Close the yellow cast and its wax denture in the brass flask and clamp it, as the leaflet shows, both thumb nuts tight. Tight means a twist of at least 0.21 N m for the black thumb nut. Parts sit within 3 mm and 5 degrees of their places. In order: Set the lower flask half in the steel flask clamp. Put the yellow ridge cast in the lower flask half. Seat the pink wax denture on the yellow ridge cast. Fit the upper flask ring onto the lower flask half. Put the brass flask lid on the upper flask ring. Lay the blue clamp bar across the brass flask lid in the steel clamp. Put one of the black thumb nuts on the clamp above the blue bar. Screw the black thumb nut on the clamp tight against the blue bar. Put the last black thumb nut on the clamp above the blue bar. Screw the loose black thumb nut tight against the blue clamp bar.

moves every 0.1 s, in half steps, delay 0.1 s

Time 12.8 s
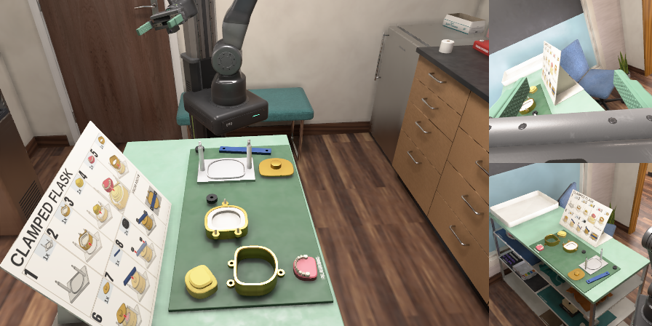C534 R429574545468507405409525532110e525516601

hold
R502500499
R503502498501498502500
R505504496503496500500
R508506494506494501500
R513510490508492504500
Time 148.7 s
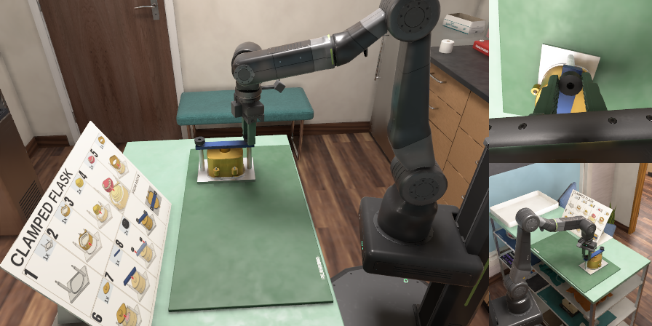C534 R502635474500600500502500400029e585544449

R501500502500618500500
R502500499500618500500
R502500499500618500500
R501500502500616500500
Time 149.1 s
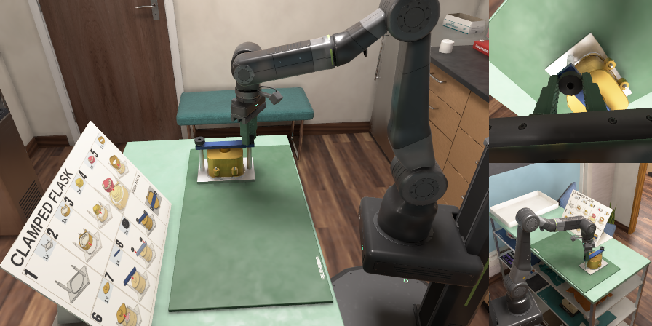C534 R502635474500600500430500428029e585544449

R501500502500616500500
R501500502500618500500
R503500500500618500500
R503500500500618500500
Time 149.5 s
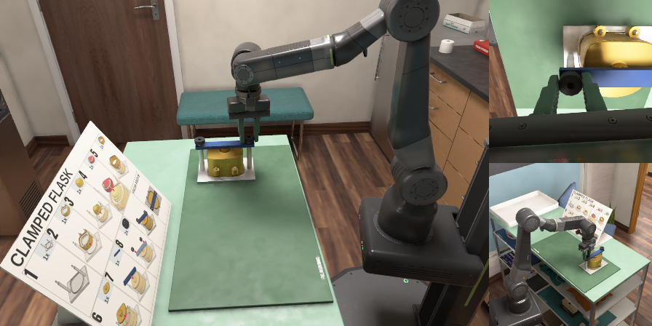C534 R502635474500600500402500520029e585544449

R503500500500618500500
R503500500500618500500
R503500500500610500500
R503500500500596500500
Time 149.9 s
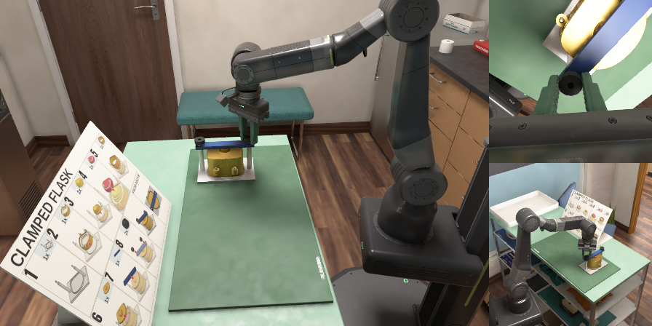C534 R502636474500600500444500583029e585544449

R503500500500568500510
R503500500500530500509
hold
R503500500500500500500
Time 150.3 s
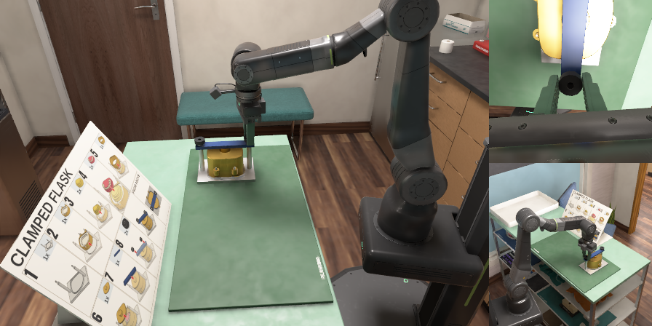C534 R502636474500600500481500598029e585544449

hold
R500498500
R500498500501474502500
R502500499501426502500
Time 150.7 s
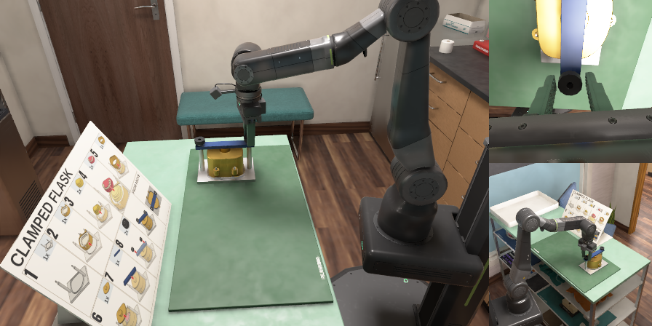C534 R502636474500600500474500597038e585544449

R502498499500392500500
R500498500500384500500
R500500500500384500500
R503500500500382500500
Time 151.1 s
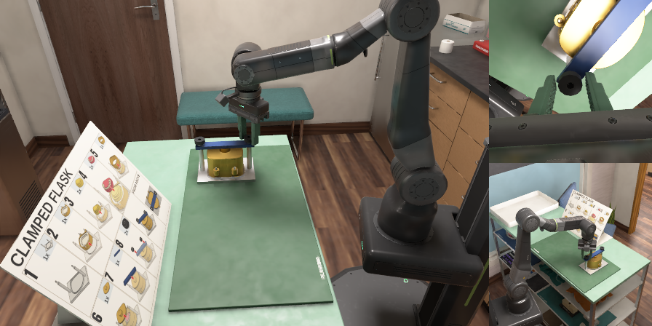C534 R502636474500600500410500545038e585544449

R503498500500382500500
R502498499500382500500
R502498499500382500500
R502500499500384500500
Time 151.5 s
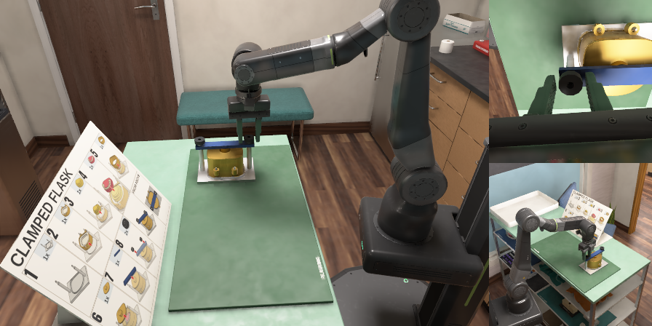C534 R502636474500600500410500457038e585544449

R503500500500384500500
R503500500500382500500
R500498500501382502500
R500498500501382502500
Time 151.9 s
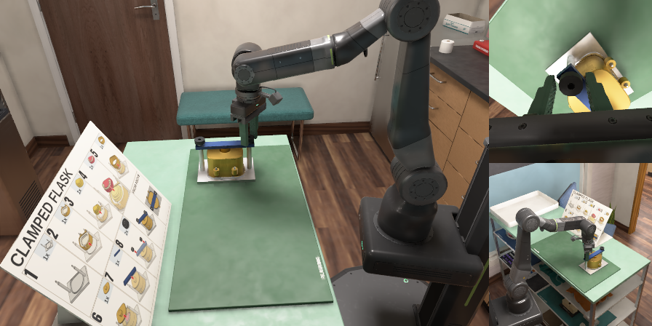C534 R502636474500600500466500406038e585544449

R502498499502382499500
R502500499502384499500
R502500499500384500500
R503498500500382500500
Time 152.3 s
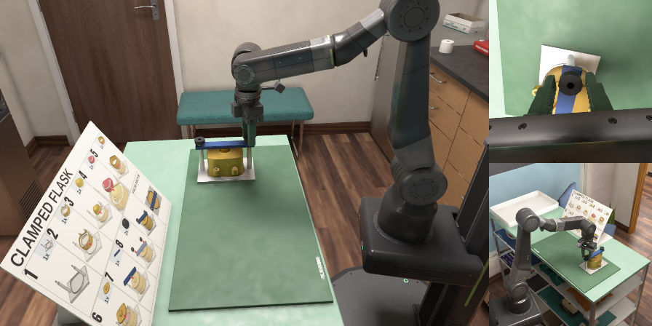C534 R502636474500600500551500414038e585544449

R501498502500382500500
R500498500501384502500
R502500499501384502500
R504498499500382500500
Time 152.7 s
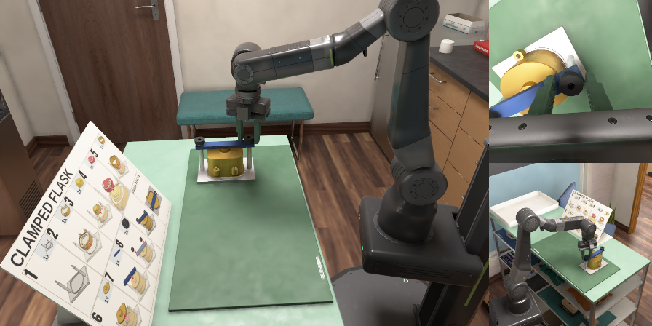C534 R502636474500600500600500497038e585544449

R503498500500390500500
R500500500500404500500
R502500499500432500462
R502498499500468500500
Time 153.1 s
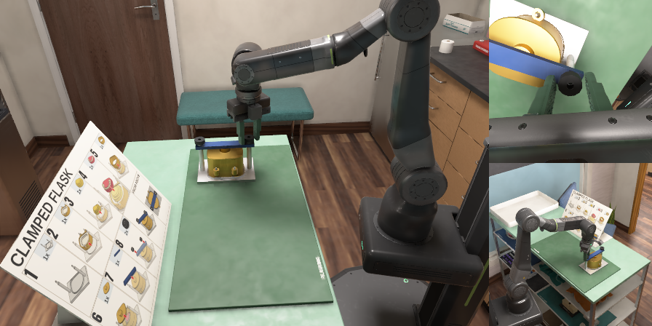C534 R502636474500600500578500563038e585544449

hold
hold
hold
hold
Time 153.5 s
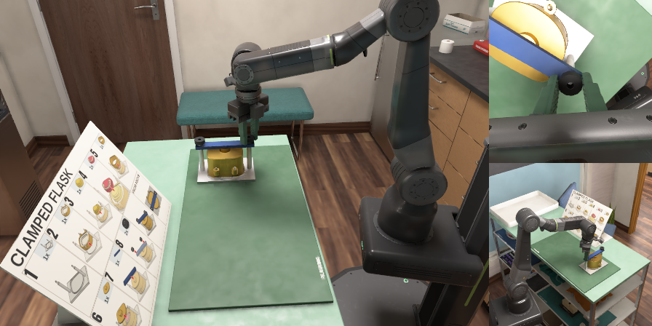C534 R502636474500600500576500566029e585544449

R501500502500528500500
R501500502500576500500
R501500502500606500500
R500500500500616500500
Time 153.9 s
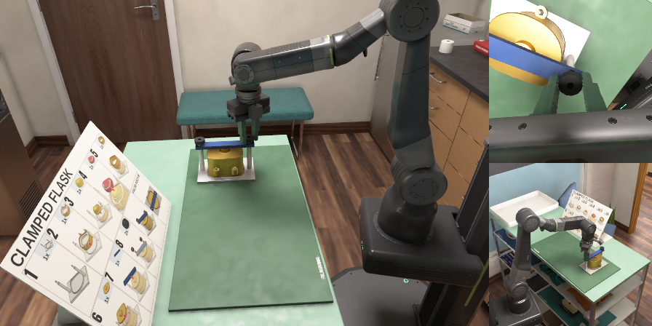C534 R502636474500600500594500533029e585544449

R500500500500618500500
R501500502500618500500
R501500502500618500500
R501500502500618500500
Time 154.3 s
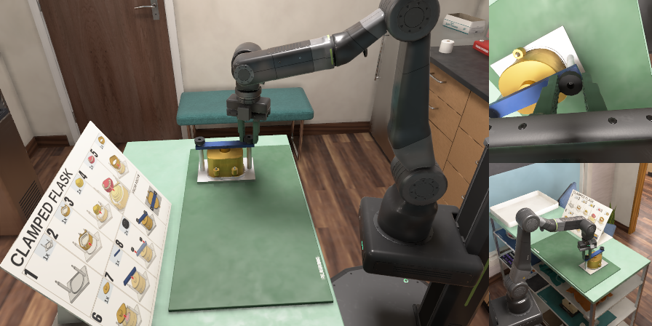C534 R502636474500600500585500447029e585544449

R503500500500616500500
R503500500500616500500
R503500500500618500500
R503500500500618500500
